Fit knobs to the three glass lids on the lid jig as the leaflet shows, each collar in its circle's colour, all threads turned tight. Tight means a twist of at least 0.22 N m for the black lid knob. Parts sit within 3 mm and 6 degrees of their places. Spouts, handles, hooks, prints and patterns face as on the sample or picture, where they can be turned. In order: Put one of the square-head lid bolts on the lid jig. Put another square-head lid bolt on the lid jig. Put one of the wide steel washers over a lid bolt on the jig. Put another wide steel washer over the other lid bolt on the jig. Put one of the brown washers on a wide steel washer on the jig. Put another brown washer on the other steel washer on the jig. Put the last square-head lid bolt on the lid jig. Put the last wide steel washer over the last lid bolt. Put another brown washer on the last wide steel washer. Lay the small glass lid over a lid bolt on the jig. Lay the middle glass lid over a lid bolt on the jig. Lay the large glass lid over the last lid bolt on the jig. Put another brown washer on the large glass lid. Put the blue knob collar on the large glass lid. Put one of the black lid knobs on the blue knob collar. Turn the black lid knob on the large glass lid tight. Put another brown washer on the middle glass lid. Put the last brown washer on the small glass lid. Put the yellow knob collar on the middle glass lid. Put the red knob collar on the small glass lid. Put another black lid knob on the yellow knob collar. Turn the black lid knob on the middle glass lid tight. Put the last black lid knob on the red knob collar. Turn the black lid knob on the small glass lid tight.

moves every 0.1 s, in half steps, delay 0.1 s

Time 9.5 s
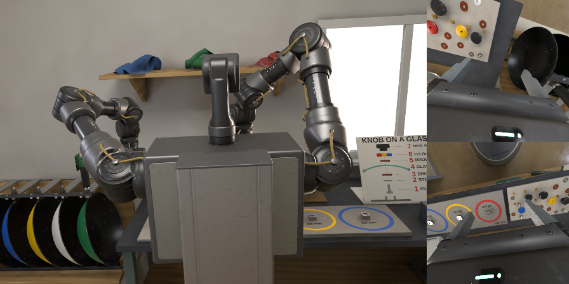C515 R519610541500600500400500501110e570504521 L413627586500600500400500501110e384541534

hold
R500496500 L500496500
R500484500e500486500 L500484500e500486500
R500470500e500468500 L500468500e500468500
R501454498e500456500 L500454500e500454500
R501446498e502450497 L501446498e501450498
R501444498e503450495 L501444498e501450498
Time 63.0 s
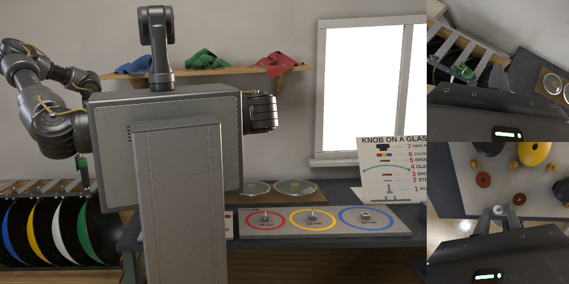C515 R437672554500600500598500521033e484572577 L381585606483570569597500524000e349503529

hold
hold
hold
hold
hold
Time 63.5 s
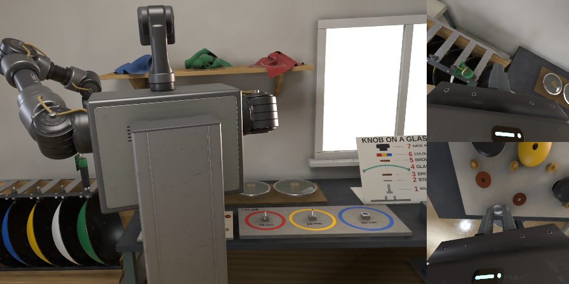C515 R437672554500600500598500521020e484572577 L381585606483571569597500524000e349503529

R502490501
R502478501
R500460500
R503448499
R515442502
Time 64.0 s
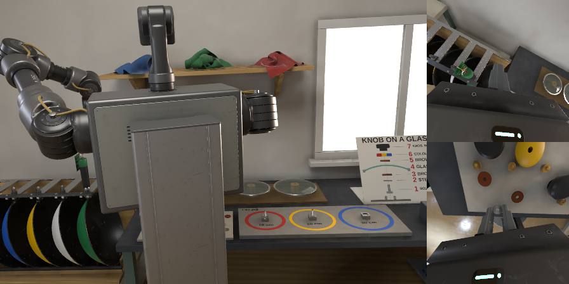C515 R437665554500600500598500521020e485568578 L381585606483571569597500524000e349503529

R531444507e524452522
R552452510
R571464514
R592480518
R608492522
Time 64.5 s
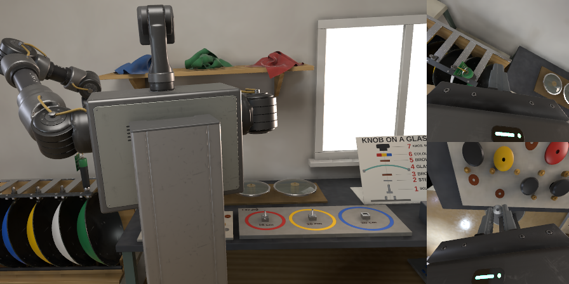C515 R448655556500600500598500521020e493560583 L381585606483571569597500524000e349503529

R618500521
R618500521
R619500522
R617500523e622490510
R617500523e623488501
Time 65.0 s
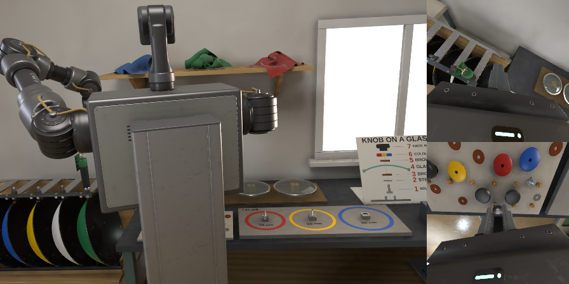C515 R480655562500600500598500521020e526558590 L381585606483571569597500524000e349503529

R618500524e628486492
R619500522
R619500522
R619500522
R617502523
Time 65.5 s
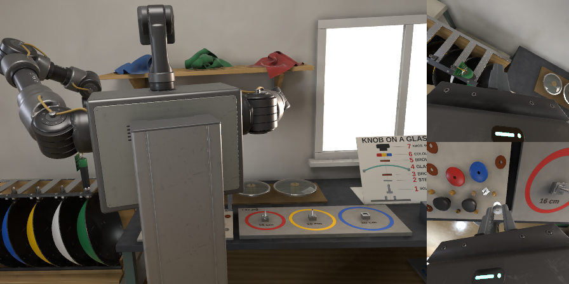C515 R506655567500600500598500521020e553556587 L381585606483571569597500524000e349503529

R618506524e630486442
R612510523
R600510520
R584510515
R565510513
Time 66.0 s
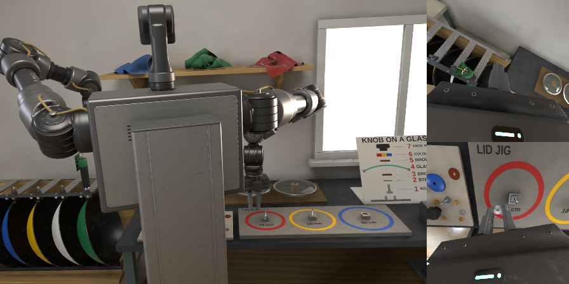C515 R534657572500600500598500521020e583554572 L381585606483571569597500524000e349503529

R546510509
R525506505
hold
hold
hold
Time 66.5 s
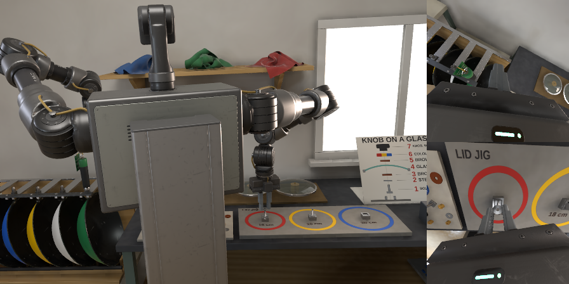C515 R542658574500600500598500521020e592554565 L381585606483571569597500524000e349503529

hold
hold
R500504500
R503508499
R503510499
R501512498
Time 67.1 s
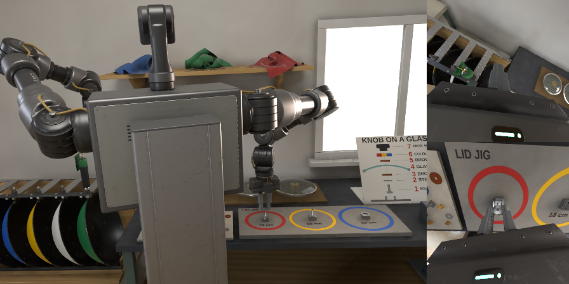C515 R542659574500600500598500521020e592554565 L381585606483571569597500524000e349503529

R498512499
R498512499
R500510500e499514497
R500512500e504520493
R500512500e502514497
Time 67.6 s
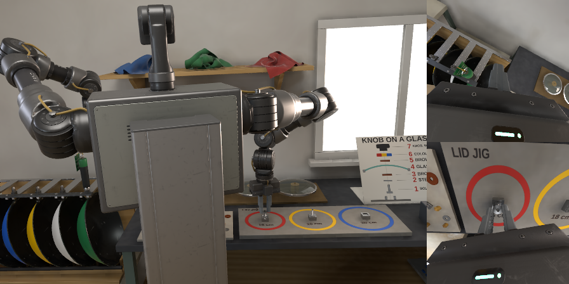C515 R542662574500600500598500521020e591556566 L381585606483571569597500524000e349503529

R500512500
R500510500
R500510500
R500510500
R501512498
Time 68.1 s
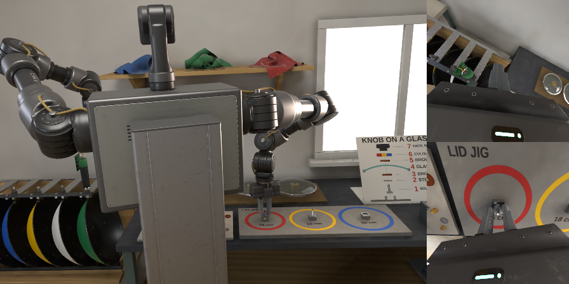C515 R542665574500600500598500521020e591559565 L381585606483571569597500524000e349503529

hold
hold
hold
R499498502500500500517
hold
R500500500
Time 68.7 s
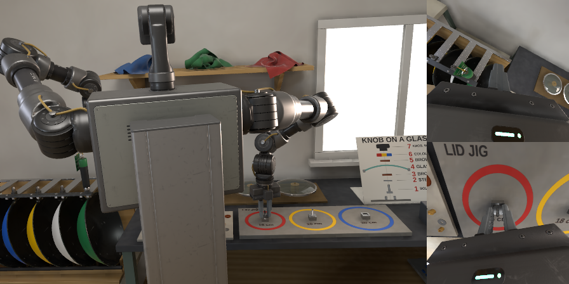C515 R542666574500600500598500521020e591560565 L381585606483571569597500524000e349503529

hold
hold
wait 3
R500498500
R500494500
R500486500
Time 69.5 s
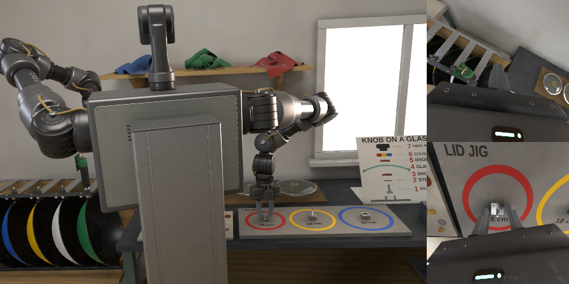C515 R542666574500600500598500521037e591560565 L381585606483571569597500524000e349503529

R498476499
R497470501
R489468503
R474466508
R455470513
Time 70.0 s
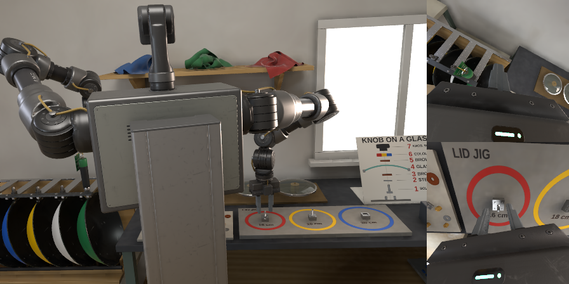C515 R541660574500600500598500521037e591556566 L381585606483570569597500524000e349503529

R438476519
R418488524
R404494529e409498562
R394498533
R391498535
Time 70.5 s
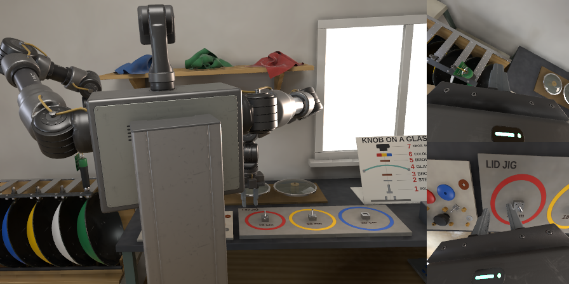C515 R525656579500600500598500521037e578556576 L381585606483571569597500524000e349503529

R390500532
R391500531
R390500532
R392502533e394500525
R393508532
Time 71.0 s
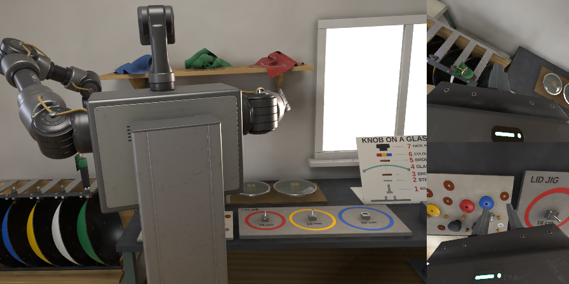C515 R498656587500600500598500521037e551557587 L381585606483571569597500524000e349503529

R397512532
R409516527
R424516522
R444516516
R461512511
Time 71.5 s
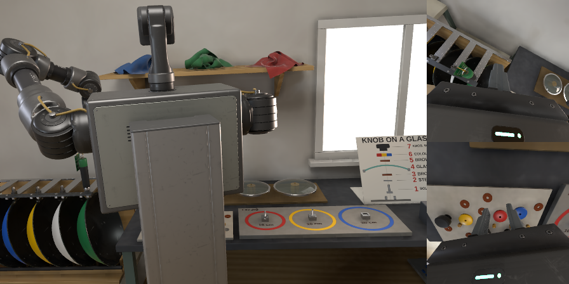C515 R472659595500600500598500521037e524561590 L381585606483571569597500524000e349503529

R480508507
hold
R500500500
hold
hold
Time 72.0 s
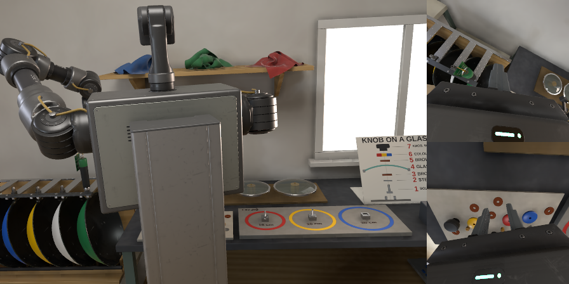C515 R469661596500600500598500521037e521561590 L381585606483571569597500524000e349503529

R500518500
R500538500
R501552498
R500548500
R501538498
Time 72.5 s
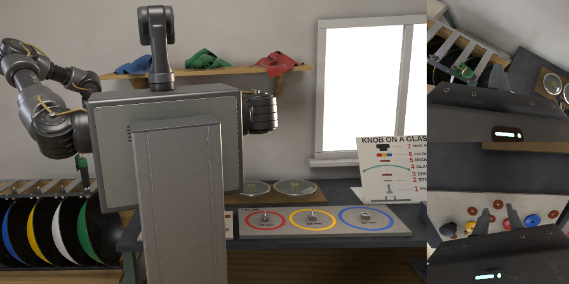C515 R469666596500600500598500521037e520566589 L381585606483571569597500524000e349503529

R500524500
hold
hold
hold
R500502500500500500484
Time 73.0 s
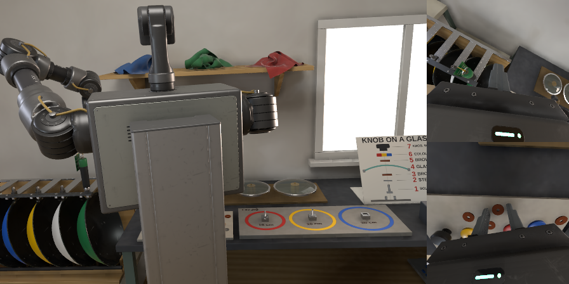C515 R469672596500600500598500521037e519570588 L381585606483571569597500524000e349503529

hold
hold
hold
hold
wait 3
R500490500
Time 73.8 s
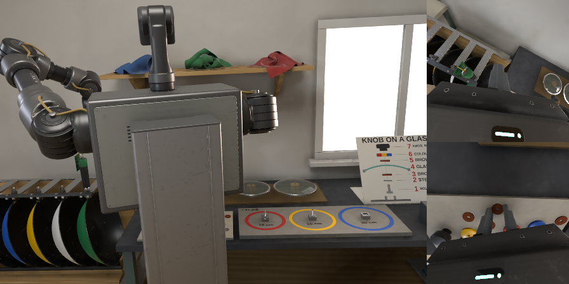C515 R469672596500600500598500521023e519570588 L381585606483571569597500524000e349503529

R500476500
R499458502
R503448499
R516440496
R533442492e539454509
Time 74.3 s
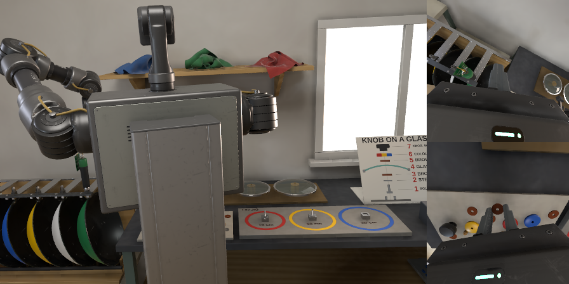C515 R469664596500600500598500521023e521565589 L381585606483571569597500524000e349503529

R554452488
R574466486
R597482481
R611492478
R618498475
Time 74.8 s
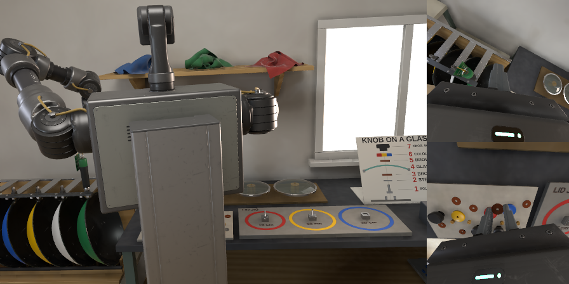C515 R486655593500600500598500521023e537557590 L381585606483571569597500524000e349503529

R622500475
R622502475e614492465
R620502474e611488459
R619500476
R620500474
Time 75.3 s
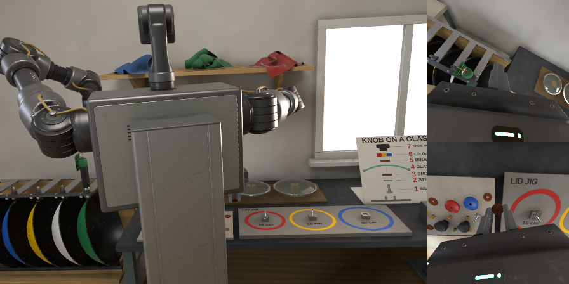C515 R519655586500600500598500521023e571554580 L381585606483571569597500524000e349503529

R622500475
R622500475
R620500474
R619500476
R620500474
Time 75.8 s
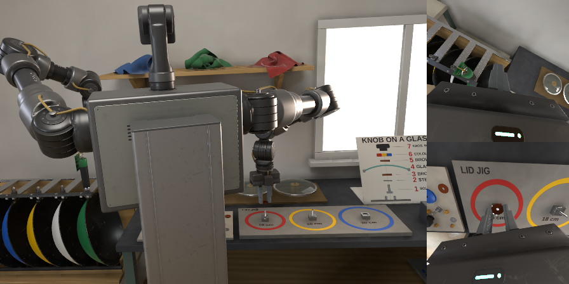C515 R546655580500600500598500521023e592553565 L381585606483571569597500524000e349503529

R622502475
R620506474
R617508476
R604510478
R587510482
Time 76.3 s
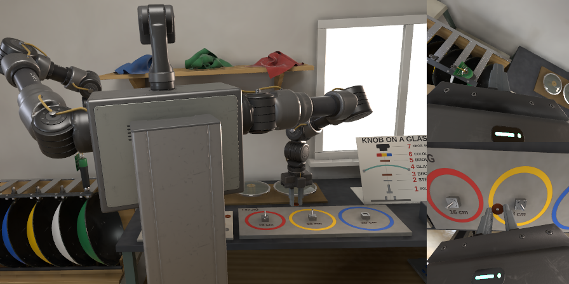C515 R575656574500600500598500521023e611552541 L381585606483571569597500524000e349503529

R565510488
R547508491
R525506494
hold
hold
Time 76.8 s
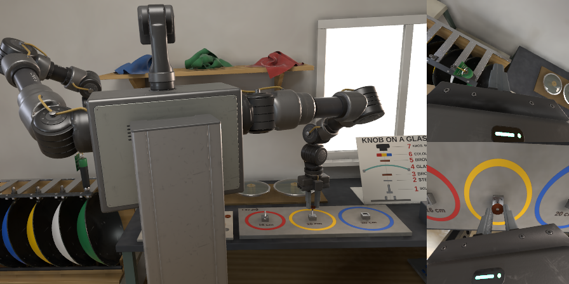C515 R588658571500600500598500521023e616552530 L381585606483571569597500524000e349503529

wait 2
R499500502
R501504503
R501508503
R500510500
R500510500
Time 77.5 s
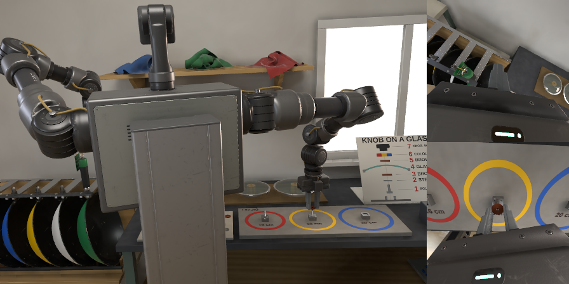C515 R588659572500600500598500521023e615552531 L381585606483571569597500524000e349503529

R501512498
R500512500
R501512498
R500510500
R500510500
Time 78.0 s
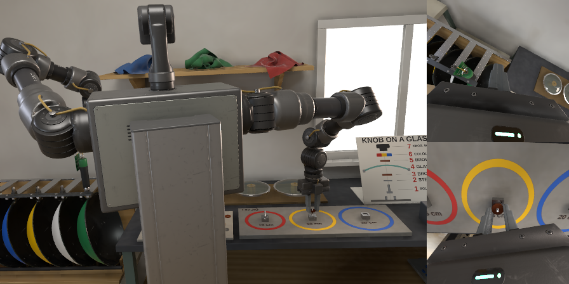C515 R588662571500600500598500521023e615553533 L381585606483571569597500524000e349503529

R500510500
R501512498
R498512499
R497512501
R500510500
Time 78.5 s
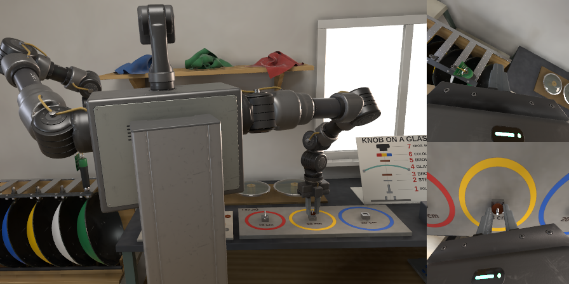C515 R588665572500600500598500521023e614554534 L381585606483571569597500524000e349503529

hold
hold
hold
R500500500500500500513
hold
hold
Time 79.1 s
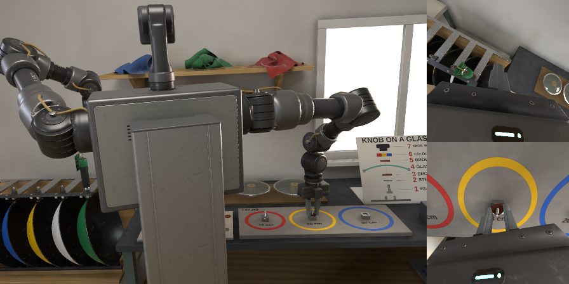C515 R588666571500600500598500521027e614554535 L381585606483571569597500524000e349503529

hold
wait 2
R498498499
R498492499
R500486500
R500478500
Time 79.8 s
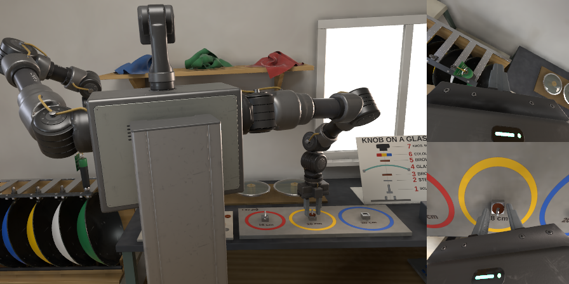C515 R588665571500600500598500521036e614554534 L381585606483571569597500524000e349503529

R497470501
R486466501
R473466502
R452472506
R432480508
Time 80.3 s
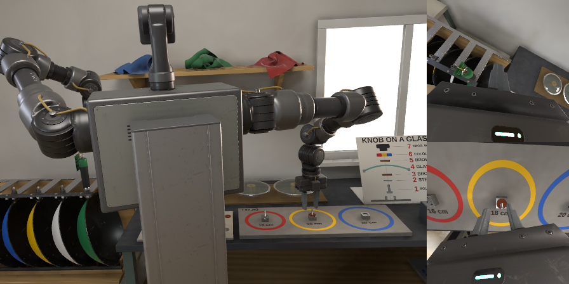C515 R585658572500600500598500521036e615552532 L381585606483570569597500524000e349503529

R412488511
R396494510e460506574
R386498511e448506588
R385500513e439508591
R383500512e429510592
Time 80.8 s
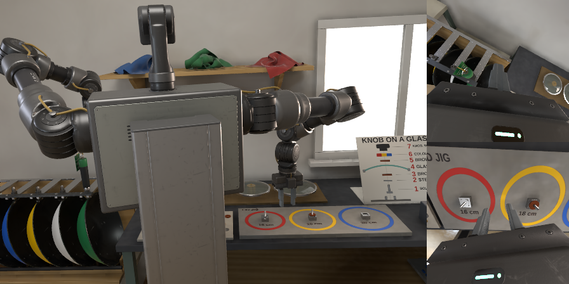C515 R561656575500600500598500521036e607553547 L381585606483571569597500524000e349503529

R384500510e423510589
R383500512e413510588
R385500513
R385500513
R383500512
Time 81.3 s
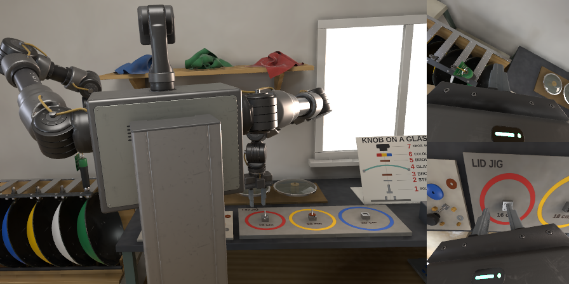C515 R532656578500600500598500521036e587556569 L381585606483571569597500524000e349503529

R383500512
R385498513
R383498512e385504548
R385500513e383502540
R382500514
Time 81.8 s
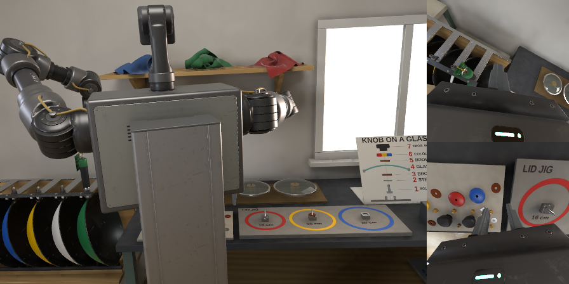C515 R501656582500600500598500521036e554559586 L381585606483571569597500524000e349503529

R383502512
R386506511
R391512512
R403516510
R420518508
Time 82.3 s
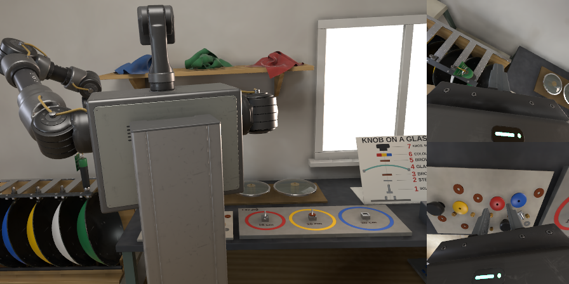C515 R475658584500600500598500521036e532561590 L381585606483571569597500524000e349503529

R440516506
R459512506
R477508503
hold
hold
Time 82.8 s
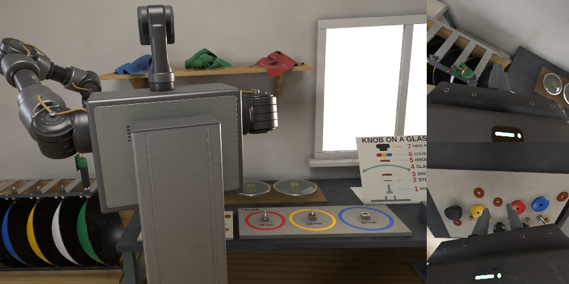C515 R463661586500600500598500521036e518565589 L381585606483571569597500524000e349503529

hold
R501518498
R502536497
R502550497
R500548500e491528492
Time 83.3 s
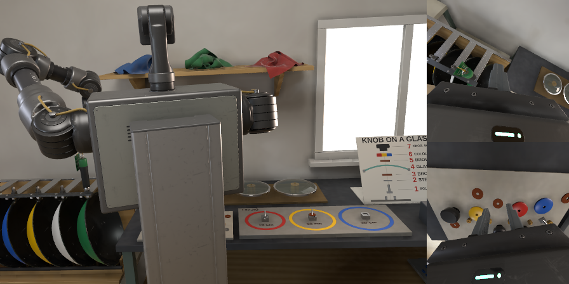C515 R464665585500600500598500521036e517567588 L381585606483571569597500524000e349503529

R500538500e494518494
R500524500
hold
hold
hold
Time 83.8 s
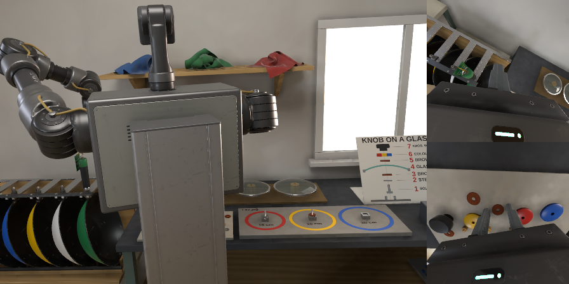C515 R464672585500600500598500521037e516572587 L381585606483571569597500524000e349503529

R500502500500500500485
hold
hold
hold
hold
R500500500500500500496
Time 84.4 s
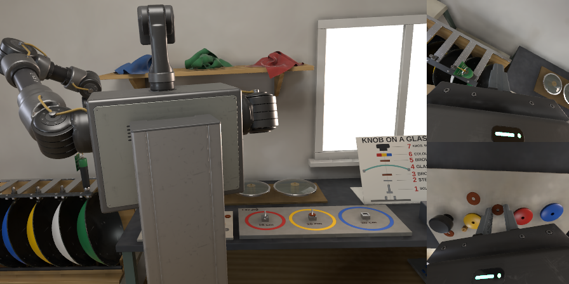C515 R464672585500600500598500521024e516572587 L381585606483571569597500524000e349503529

hold
hold
R500490500
R500478500
R500462500
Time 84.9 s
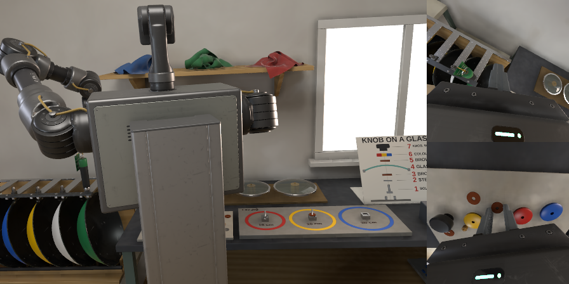C515 R464671585500600500598500521023e516572587 L381585606483571569597500524000e349503529

R503452499
R514444497
R528442496
R549452492
R566464491
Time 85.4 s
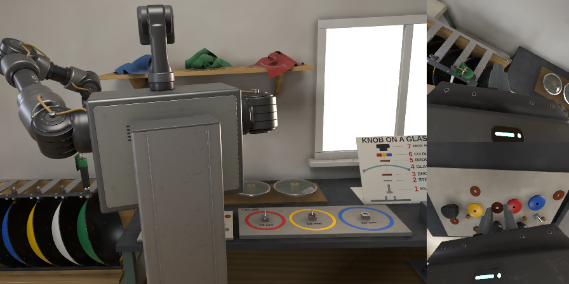C515 R467659585500600500598500521023e520564589 L381585606483571569597500524000e349503529

R587478487
R601490483
R613498481e604490490
R613500481
R615500483
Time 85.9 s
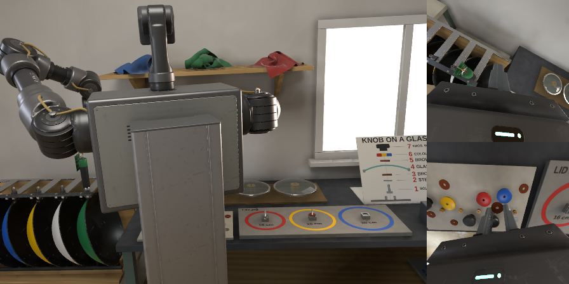C515 R490655581500600500598500521023e542560589 L381585606483571569597500524000e349503529

R616500481
R616502481
R615502483
R615506483e611494443
R611510482e604490439
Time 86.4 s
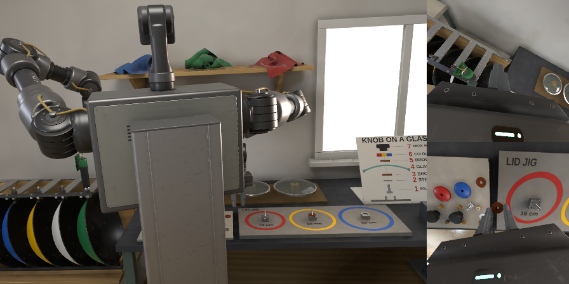C515 R522655576500600500598500521023e576558577 L381585606483571569597500524000e349503529

R598512484
R583510486
R562510490
R544508493
R523504497
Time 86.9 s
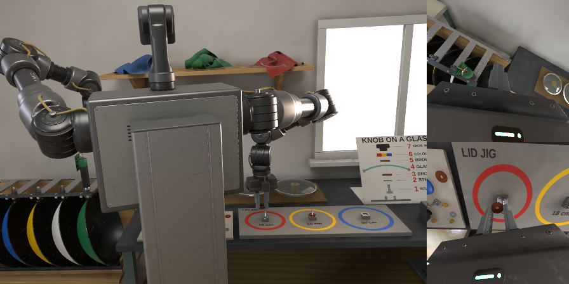C515 R540658573500600500598500521023e591557565 L381585606483571569597500524000e349503529

R510502499
hold
hold
hold
R498502499
R498506499
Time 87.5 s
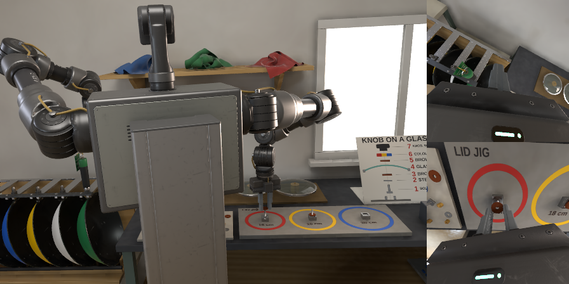C515 R542658573500600500598500521023e594557563 L381585606483571569597500524000e349503529

R500510500
R500510500
R500510500
R501510498
R501512498
